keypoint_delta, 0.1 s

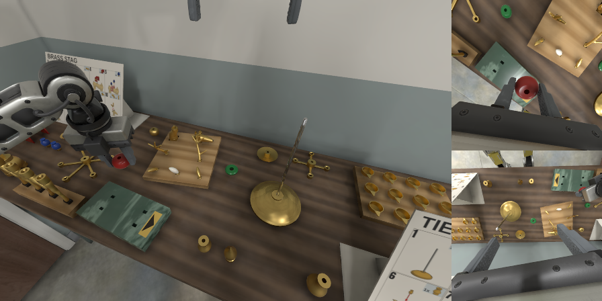R 21 39 282, 0 100 0, -99 0 14, 110. L -261 345 309, -2 99 10, 99 1 14, 41. Base. Head 8 45. Camera 533, 0 71 71, 100 0 0

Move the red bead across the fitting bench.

R500500500 L551532478492500490511501495 B500500500
